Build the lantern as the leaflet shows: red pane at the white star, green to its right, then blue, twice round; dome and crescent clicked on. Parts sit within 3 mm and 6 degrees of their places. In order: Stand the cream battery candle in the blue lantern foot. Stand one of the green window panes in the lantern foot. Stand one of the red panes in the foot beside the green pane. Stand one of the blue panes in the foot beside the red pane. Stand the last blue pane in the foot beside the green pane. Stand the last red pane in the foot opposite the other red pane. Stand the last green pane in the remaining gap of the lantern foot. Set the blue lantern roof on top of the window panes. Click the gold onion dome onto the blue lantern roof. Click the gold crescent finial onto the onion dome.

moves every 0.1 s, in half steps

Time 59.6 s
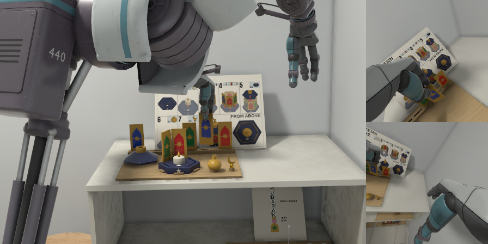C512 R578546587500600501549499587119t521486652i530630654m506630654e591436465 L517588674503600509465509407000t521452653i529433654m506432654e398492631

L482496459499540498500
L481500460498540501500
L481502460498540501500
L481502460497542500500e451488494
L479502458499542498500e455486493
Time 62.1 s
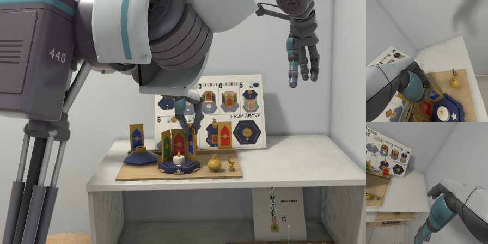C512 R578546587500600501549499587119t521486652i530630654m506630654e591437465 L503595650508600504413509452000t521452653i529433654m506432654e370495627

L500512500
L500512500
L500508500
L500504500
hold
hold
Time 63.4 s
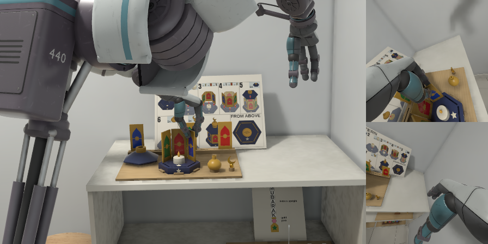C512 R578546587500600501549499587119t521486652i530630654m506630654e591437465 L503598650509600504411509455002t521454653i530431654m506431654e370496628

Lt500502500i500498500m500498500
hold
Lt500501500m500498500
Li500498500
Lm500499500
Lm500499500
Lt500501500i500499500
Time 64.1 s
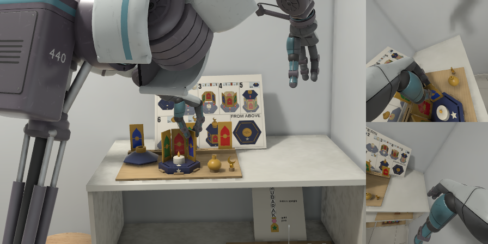C512 R578546587500600501549499587119t521486652i530630654m506630654e591437465 L503598650509600504411509455007t521456653i530428654m506428654e370496628

hold
Lt500503500i500497500m500497500
Lt500503500i500497500
hold
hold
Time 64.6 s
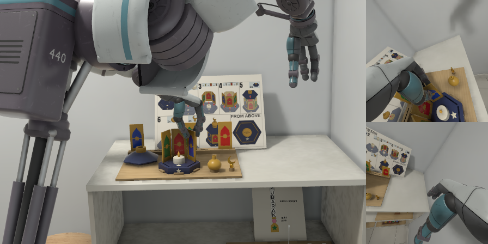C512 R578546587500600501549499587119t521486652i530630654m506630654e591437465 L503598650509600504411509455014t521459653i530425654m506425654e370496628

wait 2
L500482500t500503500i500497500m500497500
L498462501e496468495
L492444506500492500500e487462492
L482444516500484500500
L461466531498472501500
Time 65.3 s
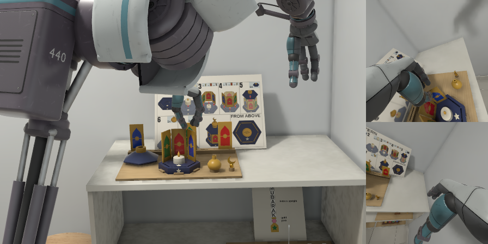C512 R578546587500600501549499587119t521486652i530630654m506630654e591437465 L501588651508600504414510451020t521462653i530422654m506422654e368490626

L447482546500466500500t501499500i500501500m500501500
L439498552498462501500t501498500m499500500e459510488
L437502553501462502500t501493499i500504499m500501500e465508489
L440498554501462502500t500501500i501500500m500499500e467508489
L439504552501462502500t500496499i500503499m500501500e469516491
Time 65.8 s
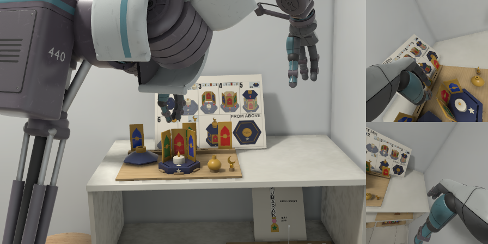C512 R578546587500600501549499587119t521486652i530630654m506630654e591437465 L486587664506600506434509426015t522458652i530424654m506422654e357493623

L438498555501462502500t500502501i500499501e470508490
L437500553501462502500t500498500i500501500m500501500e476506490
L437498553500462500500t500494498i500504499m500502499e479504491
L439502552500462500500t500502500i500499500m500500501e483504493
L439504552501464502500m500500501e489506495
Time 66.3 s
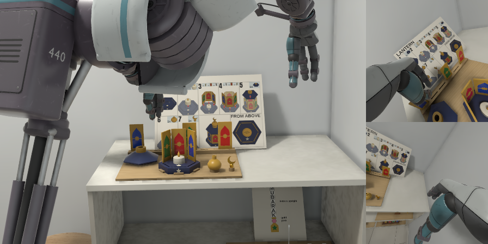C512 R578546587500600501549499587119t521486652i530630654m506630654e591437465 L469586677504600507462508408010t522456652i530427654m506424654e351495620

L440500554501464502500e489504495
L443504551501464502500t500502501e493504497
L447508546501466502500e497506500
L462516533501472502500
L477526519500478503500
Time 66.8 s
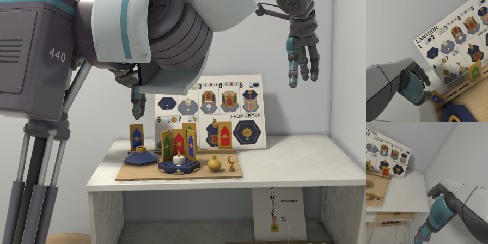C512 R578546587500600501549499587119t521486652i530630654m506630654e591437465 L455588689501600509491509401017t521461653i530423654m506423655e349496620

L491520509
L500508503501496502500
hold
L502500499500500500500
hold
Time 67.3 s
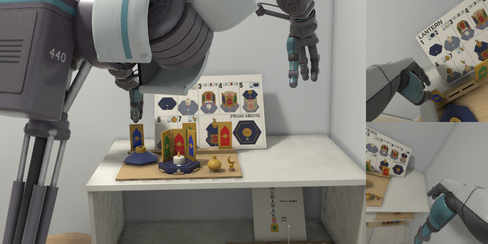C512 R578546587500600501549499587119t521486652i530630654m506630654e591437465 L454590690500600509496509400017t521461653i530423654m506423655e350497621

L500500500
L500502500
L500512500
L499524498500498500500
L499532498
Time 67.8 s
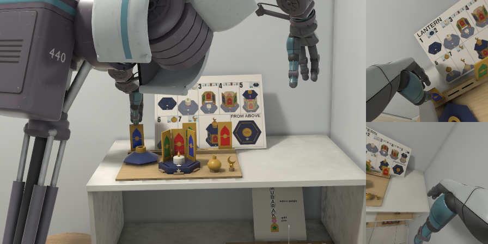C512 R578546587500600501549499587119t521486652i530630654m506630654e591437465 L454594690500600508497508400017t521461653i530423654m506423655e351499621

L500530500t500498500i500501500m500502500e511508505
L500528500t500495500i500504500m500506500e504506502
L500522500502500499500t500495500e504506502
Lt500495500i500505500m500506500
L500502500t500495500i500505500m500506500
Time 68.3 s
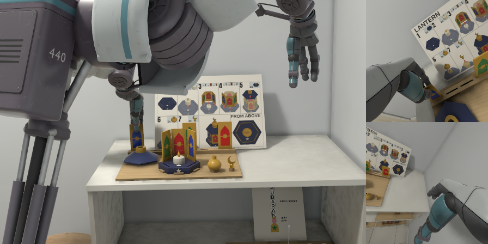C512 R578546587500600501549499587119t521486652i530630654m506630654e591437465 L454599690500600509497509400006t522455653i530428655m506430655e352501622

Lt500496500i500505500m500506500
Lt500495500i500505500
Lt500501500i500505500m500501499
Lt500495498i500502499m500503498
Lt501490497i500504498m500505498
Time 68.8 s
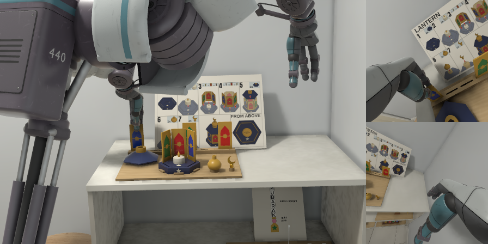C512 R578546587500600501549499587119t521486652i530630654m506630654e591437465 L454599689500600509497509400001t522455654i530433655m506433655e352500621

Lt501484495i499506497m501506498
L500498500i499507497m501506497
L500482500t501485495i500508497m501507497
L500460500i500508497
L500434493500506500500
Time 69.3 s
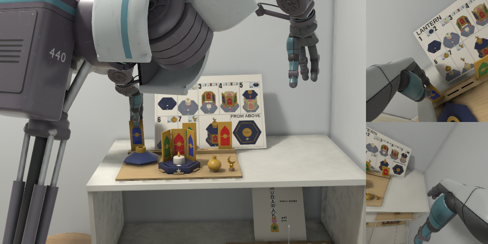C512 R578546587500600501549499587119t521486652i530630654m506630654e591437465 L454594690500600509497509400000t522452653i530433654m506434655e351499621

L499420486500514500500e467466482
L499404478500524500500e454460474
L499398471500532500500e448464469
L507402455497536500500e450472469
L516412441497536500500e454476471
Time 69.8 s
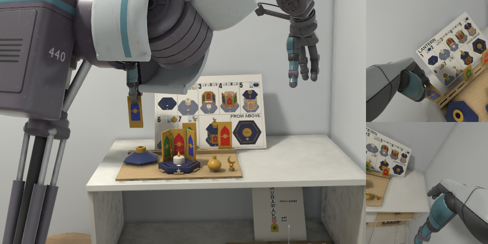C512 R578546587500600501549499587119t521486652i530630654m506630654e591436465 L455570682502600509473509404000t522452653i530433654m506434655e340491614

L530442422497538500500e470486480
L541468406500538500500e481494487
L549486398500538500500e487494492
L550500395497538500500e496496498
L549500398497538500500e504496502
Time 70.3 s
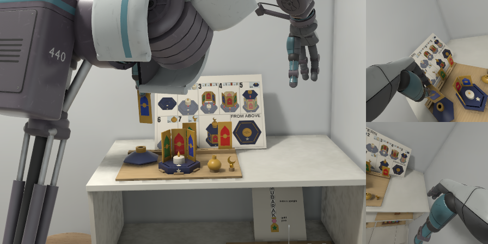C512 R578546587500600501549499587119t521486652i530630654m506630654e591436465 L466563658505600508443509418000t522452653i530433654m506434655e335489611

L548506396497536500500e508496504
L550516402499536498500e514500509
L548532413499538498500e522506514
L538572443497538500500e523520518
L528594477497536500500e526528518
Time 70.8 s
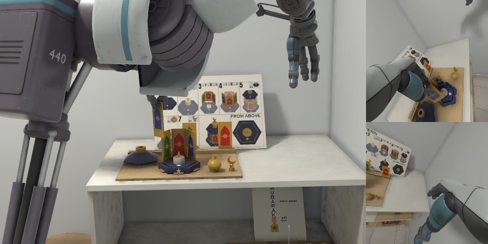C512 R578546587500600501549499587119t521486652i530630654m506630654e591437465 L477572638507600506420509441000t522452653i530433654m506434655e339490614

L519598499497530500500e526526518
L515586504499524498500
L510574503499514498500
L507552502
L503528500
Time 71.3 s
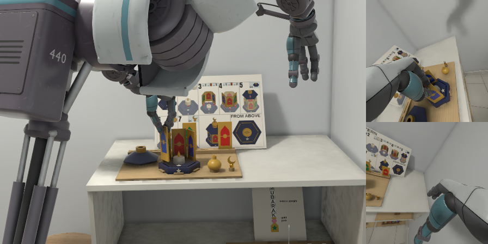C512 R578546587500600501549499587119t521486652i530630654m506630654e591437465 L481591638508600504412509453000t522452653i530433654m506434655e345496618

L500512500
hold
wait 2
L503502500501502502500
L506506501504506502500
L506506501504506502500
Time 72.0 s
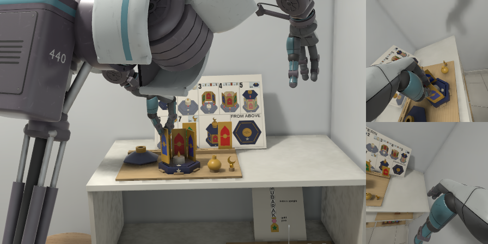C512 R578546587500600501549499587119t521486652i530630654m506630654e591437465 L481591638508600504412509454000t522452653i530433654m506434655e346497618

L504506502504506502500
L503506500
L502508499
L499510498
L500510500
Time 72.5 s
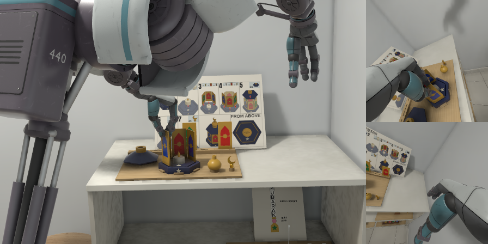C512 R578546587500600501549499587119t521486652i530630654m506630654e591437465 L482594638507600506410509457000t522452653i530433654m506434655e347498619

L500510500
L500510500
L500510500
L500510500
L500510500
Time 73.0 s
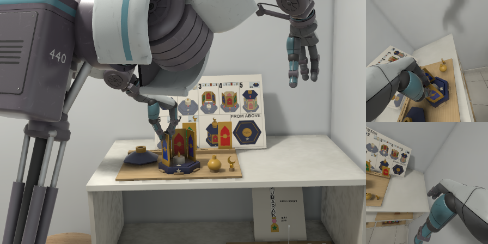C512 R578546587500600501549499587119t521486652i530630654m506630654e591437465 L482596638507600506410509457000t522452653i530433654m506434655e348499619

L500508500
L500506500
hold
hold
hold
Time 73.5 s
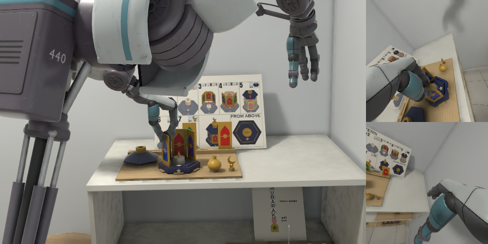C512 R578546587500600501549499587119t521486652i530630654m506630654e591437465 L482597638507600506410509457000t522452653i530433654m506434655e348500619

hold
L498502501500504500500e502492499
L498502501500506500500t501489497i500506498m500505498e503484500
L500502500500506500500t500496499i500502499m500502499e503490500
Lt500501500i500499500m500499500
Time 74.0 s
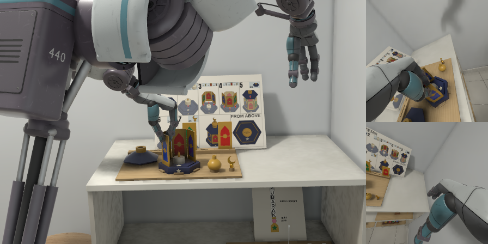C512 R578547587500600501549499587119t521486652i530630654m506630654e591437465 L482597638507600506409509460000t522453653i530432654m506434655e348498620

hold
Lt500501500m500499500
Li500499500m500499500
Lt500503500i500497500m500497500
Lt500504500i500496500m500496500
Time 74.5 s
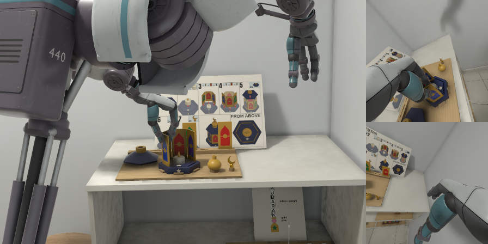C512 R578546587500600501549499587119t521486652i530630654m506630654e591436465 L482597638507600506409509460005t522456654i530430654m506431655e348498619

hold
Lt500501500i500499500m500497500
Lt500499500m500498499
Lm500499499
hold
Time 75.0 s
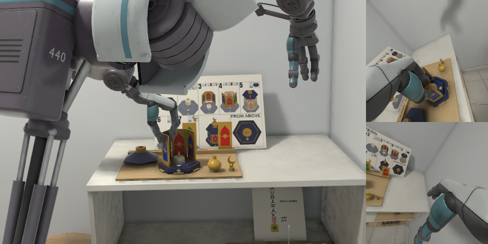C512 R578546587500600501549499587119t521486652i530630654m506630654e591436465 L482597638507600506409509460009t522457654i530428654m506427655e348498619

hold
hold
hold
Lt500501500i500498500m500499500
Lt500503500i500497500m500497500
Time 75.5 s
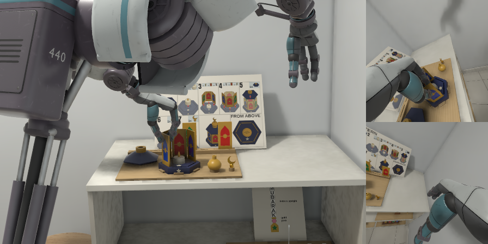C512 R578546587500600501549499587119t521486652i530630654m506630654e591436465 L482597638507600506409509460010t522457654i530427654m506427654e348498619

Li500497500
hold
hold
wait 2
Lt500494500i500503500m500504500
Lt500493500i500504500m500505500
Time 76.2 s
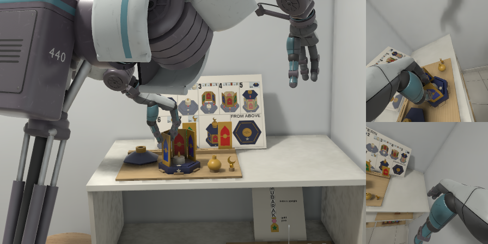C512 R578546587500600501549499587119t521486652i530630654m506630654e591436465 L482597638507600506409509460014t521459654i530425654m506425655e348498619

Lt500493500i500505500m500505500
Lt500494499i500505500m500505500
Lt500495499i500505500m500505500
Lt500499500i500501500m500505500
Lt500496499i500502499m500501499
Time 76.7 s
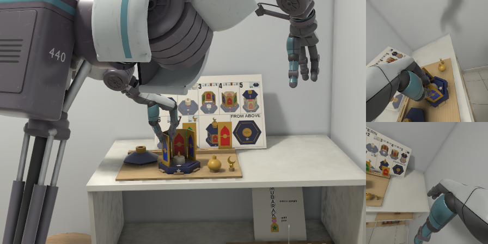C512 R578546587500600501549499587119t521486652i530630654m506630654e591436465 L482597638507600506409509460001t521453654i530431655m506432655e348498619

Lt501490497i500505498m500501498
Lt501485495i499508497m500502498
Lt501485495i499509497m500504498
Lm500505498
hold
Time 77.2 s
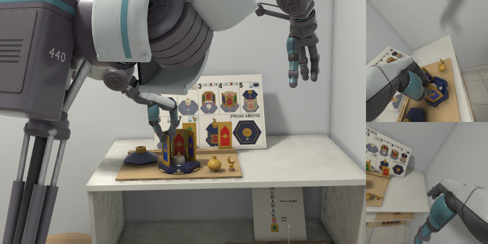C512 R578546587500600501549499587119t521486652i530630654m506630654e591436465 L482597638507600506409509460000t521451653i529431655m506432654e348498619

Lt501493498i500505498m500502499
Lt501500500i500499500m500499500
Lt500501500
Li500499500m500499500
Lt500501500i500499500m500499500
Lm500498500
Lt500503500i500497500m500497500
Lm500498500
Lt500503500i500499500
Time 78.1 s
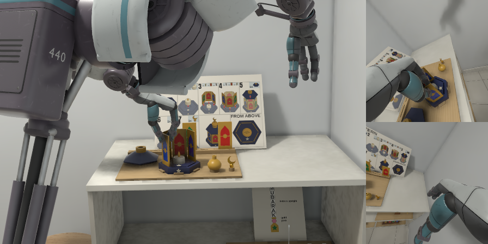C512 R578546587500600501549499587119t521486652i530630654m506630654e591436465 L482597638507600506409509460007t521455653i529427655m505427655e348498619

Li500501500
hold
hold
hold
hold
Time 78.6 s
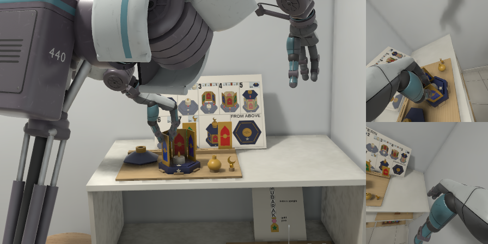C512 R578546587500600501549499587119t521486652i530630654m506630654e591436465 L482597638507600506409509460008t521456653i529428655m505427655e348498619

hold
hold
Lt500503500i500497500m500497500
hold
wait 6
L498480501t501503500i500498500m500498500
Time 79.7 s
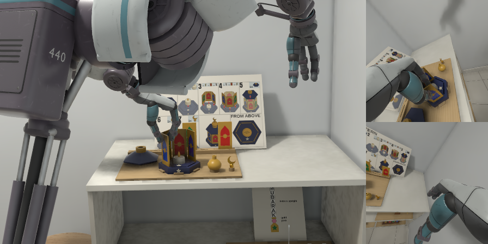C512 R578546587500600501549499587119t521486652i530630654m506630654e591436465 L482597638507600506409509460014t521459654i529425655m505424655e348498619

L501460502500498500500i500497500m500497500
L513444511500490500500
L526448523498480501500t500501500e523478508
L548466542498472501500e550490521
L563488556500464500500t500499500i500501500m500502500e571500530
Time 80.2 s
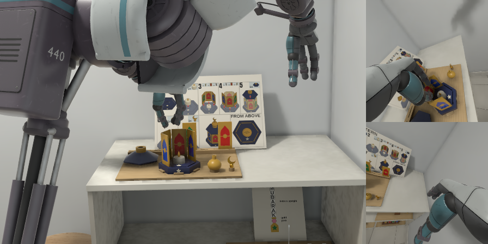C512 R578546587500600501549499587119t521486652i530630654m506630654e591436465 L488586644506600506416508447020t522462653i529422655m505422655e352494621

L569504561500460500500e584510533
L571500564502460499500e587512531
L571498564502460499500e592508527
L569502561502460499500e599510524
L571496564502460499500e599506520
